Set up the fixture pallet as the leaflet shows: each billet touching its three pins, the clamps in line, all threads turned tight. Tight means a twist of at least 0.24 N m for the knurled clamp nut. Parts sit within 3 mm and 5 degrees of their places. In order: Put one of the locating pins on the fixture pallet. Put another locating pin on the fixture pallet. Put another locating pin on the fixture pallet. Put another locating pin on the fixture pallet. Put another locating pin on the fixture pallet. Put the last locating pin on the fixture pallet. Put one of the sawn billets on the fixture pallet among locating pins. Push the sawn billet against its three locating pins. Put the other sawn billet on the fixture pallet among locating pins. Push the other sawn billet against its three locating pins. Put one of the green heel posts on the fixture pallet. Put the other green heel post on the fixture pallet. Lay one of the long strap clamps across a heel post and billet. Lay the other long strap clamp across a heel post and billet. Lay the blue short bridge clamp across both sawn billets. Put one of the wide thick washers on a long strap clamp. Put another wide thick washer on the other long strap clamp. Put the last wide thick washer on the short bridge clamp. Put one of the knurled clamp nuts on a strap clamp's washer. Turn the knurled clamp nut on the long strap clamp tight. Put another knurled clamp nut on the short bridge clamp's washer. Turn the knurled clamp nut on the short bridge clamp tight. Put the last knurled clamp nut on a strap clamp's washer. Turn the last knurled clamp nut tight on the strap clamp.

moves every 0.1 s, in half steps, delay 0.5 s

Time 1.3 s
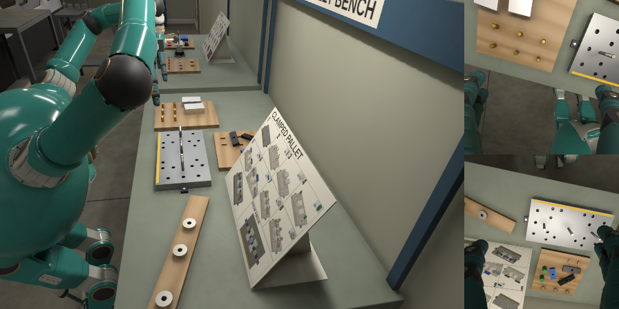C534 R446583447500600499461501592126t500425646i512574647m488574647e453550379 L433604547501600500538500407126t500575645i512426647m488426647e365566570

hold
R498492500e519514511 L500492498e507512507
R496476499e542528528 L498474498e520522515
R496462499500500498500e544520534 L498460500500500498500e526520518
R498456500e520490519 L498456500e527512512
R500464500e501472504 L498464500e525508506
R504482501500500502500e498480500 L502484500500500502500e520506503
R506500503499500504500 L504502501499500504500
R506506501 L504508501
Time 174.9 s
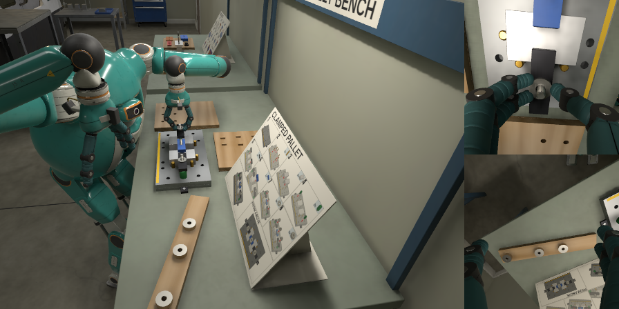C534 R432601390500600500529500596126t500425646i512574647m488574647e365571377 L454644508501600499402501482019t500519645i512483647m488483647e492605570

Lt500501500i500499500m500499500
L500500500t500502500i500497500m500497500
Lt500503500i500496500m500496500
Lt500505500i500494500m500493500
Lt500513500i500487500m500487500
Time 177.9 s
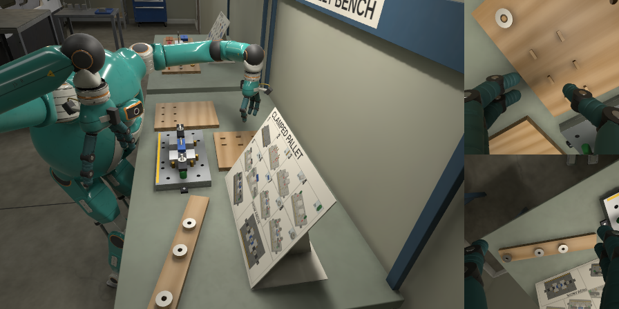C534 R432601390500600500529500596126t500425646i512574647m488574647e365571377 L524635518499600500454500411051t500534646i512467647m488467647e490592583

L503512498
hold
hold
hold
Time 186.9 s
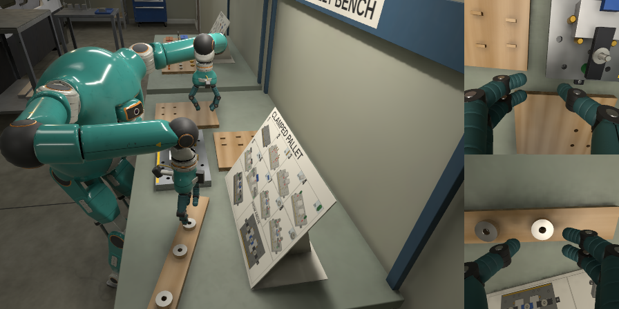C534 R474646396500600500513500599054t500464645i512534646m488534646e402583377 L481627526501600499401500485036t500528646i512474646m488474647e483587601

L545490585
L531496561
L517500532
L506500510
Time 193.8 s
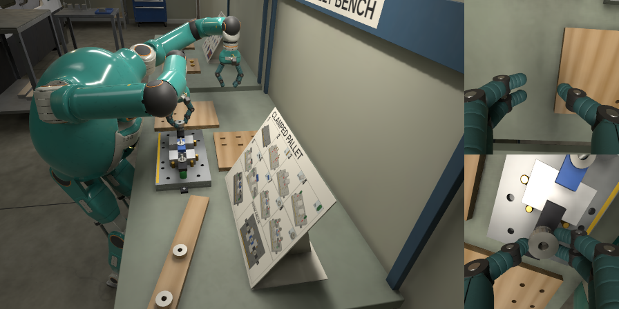C534 R454640508500600500419500441027t500478645i512522646m488522646e455583433 L501621565500600500401500485036t500528646i512474646m488474647e462580626

hold
hold
hold
hold
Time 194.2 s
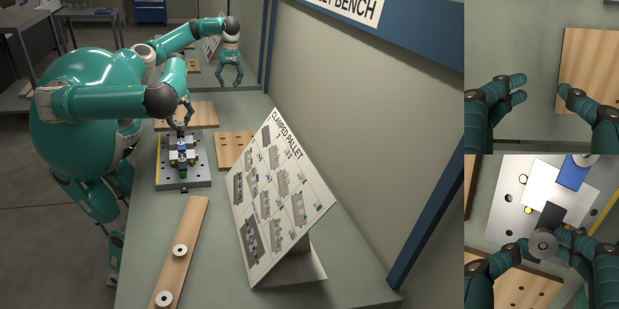C534 R454642508500600500419500441027t500478645i512522646m488521646e455584433 L501621565500600500401500485036t500528646i512474646m488474647e462580626

hold
R500500500500524500500t500514495i500488496m500488496
R500500500500550500500t500518493i500486495m500486495
R502500499500580500500i500485495m500485495
R502500499500604500500e496482498
R501500497500614500500
R501500497500616500500
R499500498501616502500e494478499
R499500498501616502500
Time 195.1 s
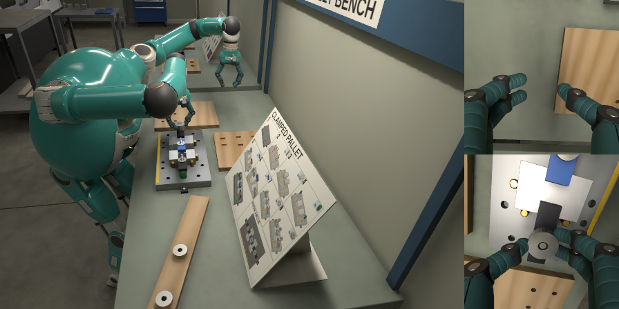C534 R454642508500600500407500463026t500478645i512522646m488521646e455584433 L501621565500600500401500485036t500528646i512474646m488474647e462580626

R499500498498616501500
R497500499498616501500e496478505
R497500499500618500500
R497500499501618502500
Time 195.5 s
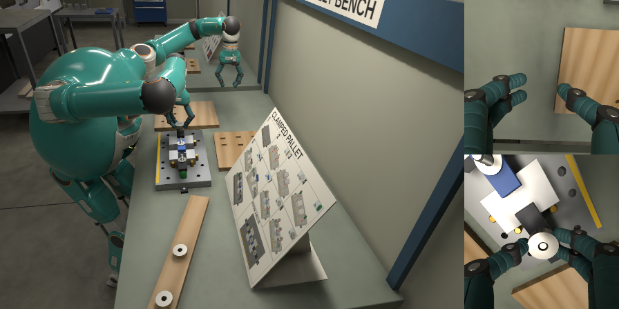C534 R454642507500600500410500544026t500478645i512522646m488521646e454580433 L501621565500600500401500485036t500528646i512474646m488474647e462580626

R497500499501616502500e493476504
R497500499500616500500
R497500502500616500500
R497500502501616502500e493472507
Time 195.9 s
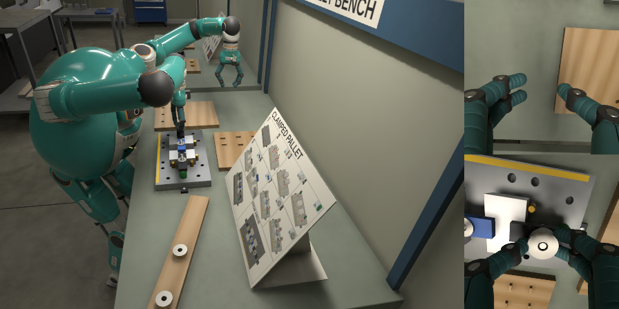C534 R454642507500600500474500597026t500478645i512522646m488521646e453575433 L501621565500600500401500485036t500528646i512474646m488474647e462580626

R497500502501616502500
R498500504501616502500
R498500504501618502500e490470514
R499500503501618502500
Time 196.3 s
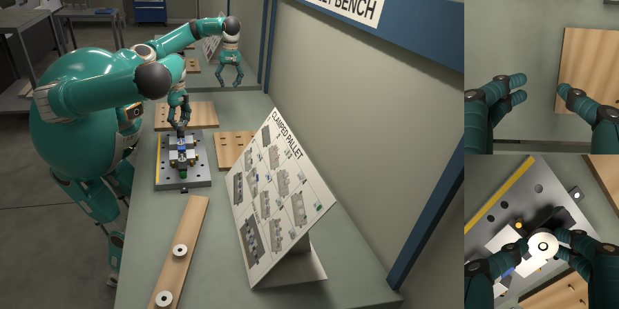C534 R454642507500600500565500576026t500478645i512522646m488521646e451569434 L501621565500600500401500485036t500528646i512474646m488474647e462581626

R499500503500616500500
R500500504500608500500e488470512
R499500503501568502500
R499498503501526502500
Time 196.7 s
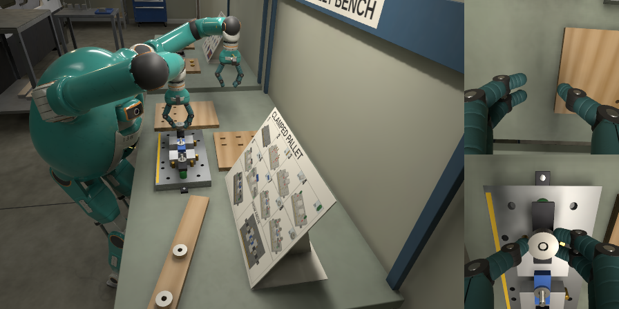C534 R453642507500600500599500511026t500478645i512522646m488521646e450565435 L501621565500600500401500485036t500528646i512474646m488474647e462580626

hold
hold
R499500503t500514496i500489497m500489497
R499500503500492500500t500505499i500496499m500496499
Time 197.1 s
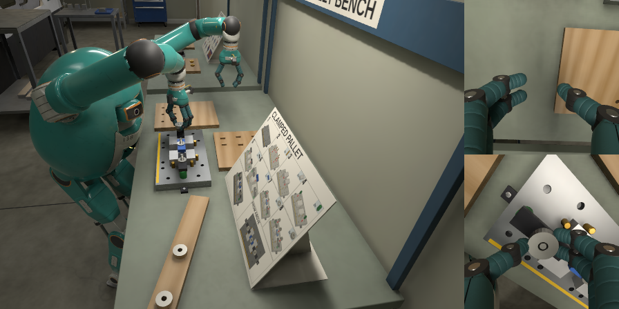C534 R454642508500600500577500436026t500478645i512522646m488521646e448559438 L501621565500600500401500485036t500528646i512474646m488474647e462581626

R499500503500474500500t500499500i500501500m500501500
R498500501500452500500t500498500i500502500m500502500
R498500501502424499500t500497500i500502500m500503500e507518489
R499500498502400499500t500496500i500502500
R499500498499390498500m500501500
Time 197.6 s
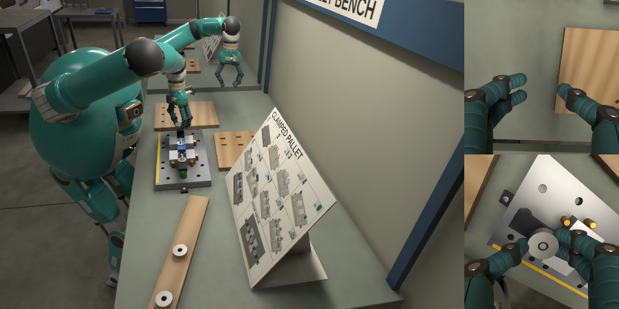C534 R454642508500600500574500432026t500478645i512522646m488521646e447558438 L501621565500600500401500485036t500528646i512474646m488474647e462581626

R501502497499390498500e510528494
R501500497500390500500
R501500497500390500500
R502500499500388500500i500501500m500501500e507524493
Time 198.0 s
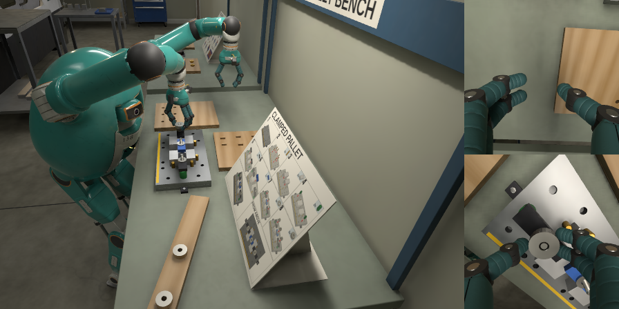C534 R453642508500600500592500460032t500476645i512525646m488525647e448560437 L501621565500600500401500485036t500528646i512474646m488474647e462580626

R502500499499388498500t500499500
R502500499499390498500
R502502499500390500500m500501500
R502500499500388500500e505520497
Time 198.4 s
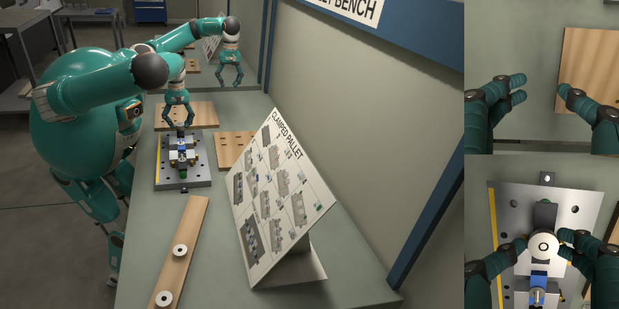C534 R453642507500600500592500540036t500473645i512526646m488526647e450566435 L501621565500600500401500485036t500528646i512474646m488474647e462580626

R502500499500388500500
R503500501499390498500
R503500501499390498500e504516500
R501500502500388500500
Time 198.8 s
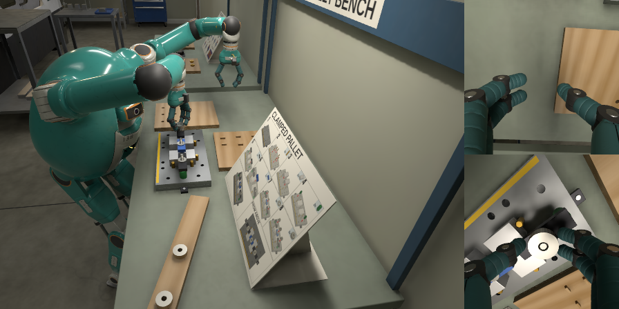C534 R454642507500600500524500597037t500472645i512527647m488526647e452574433 L501621565500600500401500485036t500528646i512474646m488474647e462580626

R501500502500390500500
R501500502502390499500
R501500502502390499500e503514501
R499502503500390500500
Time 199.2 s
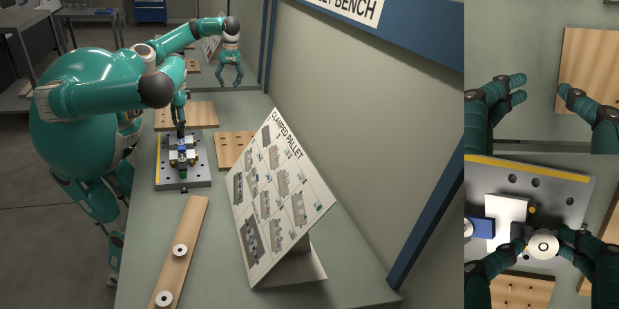C534 R454642507500600500454500589038t500472645i512527647m488527647e453577433 L501621565500600500401500485036t500528646i512474646m488474647e462580626

R500500504499390498500
R499500503501388497500
R500500500502396499500e501510502
R500500500500434500500
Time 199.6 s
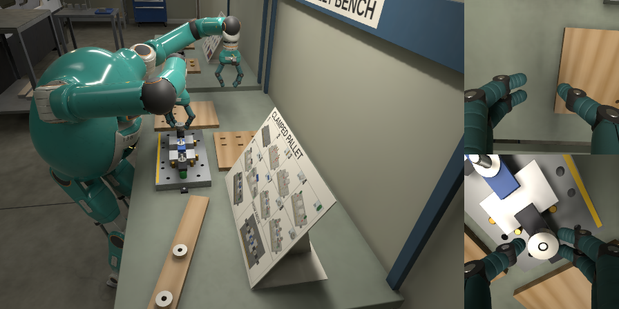C534 R454642507500600500404500527038t500472645i512527647m488527647e454581433 L501621565500600500401500485036t500528646i512474646m488474647e462580626

hold
hold
hold
Rt500504500i500496500m500496500
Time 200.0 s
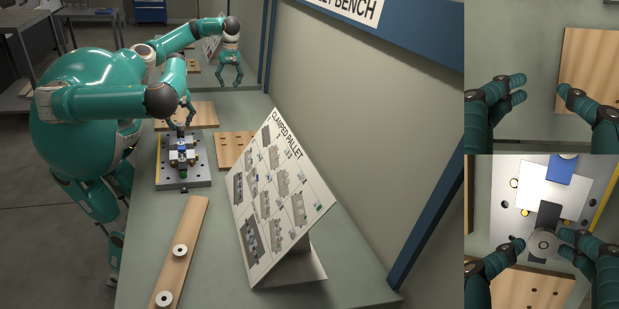C534 R454642508500600500415500448038t500472645i512527647m488527647e455585433 L501621565500600500401500485036t500528646i512474646m488474647e462580626

Ri500495500m500495500
Rt500505500i500495500m500495500
Rt500504500i500495500m500499500
Rt500504500i500501500m500501500
Rt500503499i500497499m500496499
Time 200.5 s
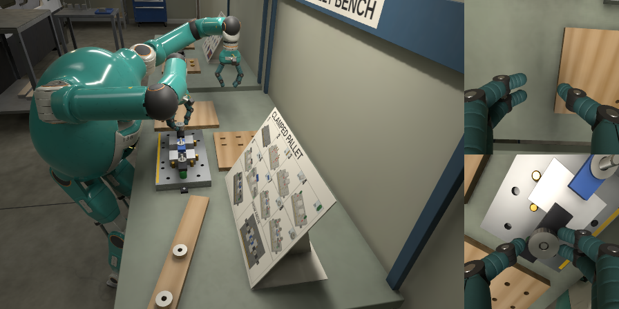C534 R454642508500600500433500426038t500472645i512527647m488527647e455585433 L501621565500600500401500485036t500528646i512474646m488474647e462580626

Rt500510496i500491497m500490497
Rt500512495i500488496m500487496
R500500500500508500500t500512496
R500500500500546500500t500513496i500488497m500488497
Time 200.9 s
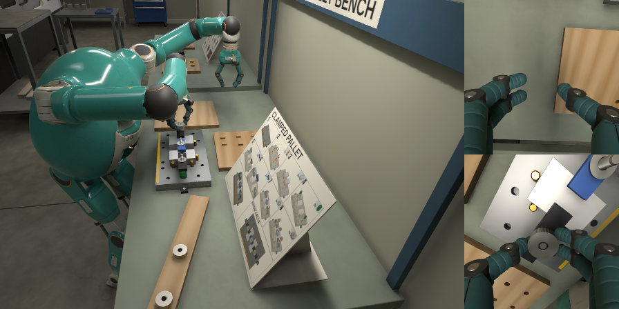C534 R454642508500600500433500426030t500477646i512524647m488525647e455585433 L501621565500600500401500485036t500528646i512474646m488474647e462580626

R502500499500590500500
R501500497500612500500t500513495
R501500497501616502500t500514495m500488496e495478496
R501500497499616503500t500516494i500487496m500486496
R500500496498616501500t500518493i500485495m500485495
R500500496500616500500
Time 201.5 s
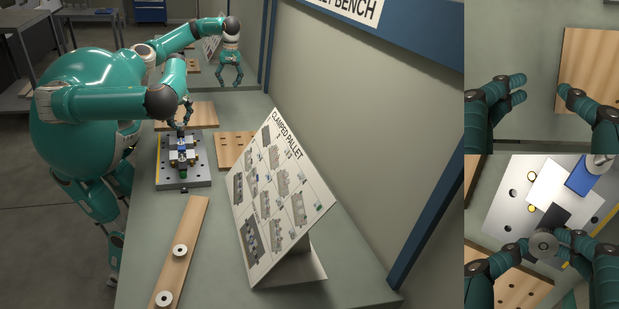C534 R454642508500600500418500443026t500479645i512522646m488522646e455584433 L501621565500600500401500485036t500528646i512474646m488474647e462580626

R498500497500616500500e494478499
R498500497501616502500
R498500497501616502500
R496500498499616503500e495478503
